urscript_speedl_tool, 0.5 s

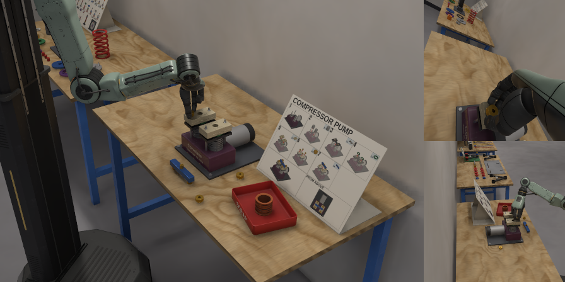R -85 912 1637, 1 100 1, 9 -1 100, 25, tips 20 34 149, 31 78 150, 8 79 151, -13 48 80. Base. Camera 1103, 0 54 84, 100 1 0

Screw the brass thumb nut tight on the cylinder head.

speedl(in_tool([0.000, 0.000, 0.001, 0.01, 0.00, 0.68]), a=5)
rq_move(247)
set_thumb([0.002, 0.026, -0.008])
set_index([-0.003, -0.015, -0.004])
set_middle([0.000, -0.011, -0.005])
set_ring([0.000, 0.000, -0.007])
set_base([0.000, 0.000, 0.000])
